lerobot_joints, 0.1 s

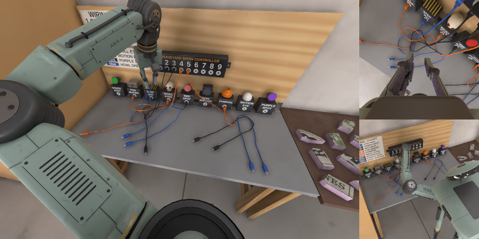R joints -75 114 75 92 -101 -95 -59, 725 238 244, 21 16 -96, 62 -79 0, 26. Torso joints 616. Base. Head 11 46. Camera 235 16 548, 69 13 -71, 19 -98 0
{"j1.pos": -75.0, "j2.pos": 113.5, "j3.pos": 74.9, "j4.pos": 92.4, "j5.pos": -101.3, "j6.pos": -95.4, "j7.pos": -59.4, "grip.pos": 22, "t1.pos": 616.3, "forward.pos": 0.0, "left.pos": 0.0, "turn_left.pos": 0.0, "pan.pos": 11.1, "tilt.pos": 45.5}

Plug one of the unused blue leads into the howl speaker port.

{"j1.pos": -79.7, "j2.pos": 113.4, "j3.pos": 75.8, "j4.pos": 97.0, "j5.pos": -100.4, "j6.pos": -97.9, "j7.pos": -78.7, "grip.pos": 22, "t1.pos": 615.7, "forward.pos": 0.2, "left.pos": 0.0, "turn_left.pos": 0.0, "pan.pos": 11.0, "tilt.pos": 45.6}
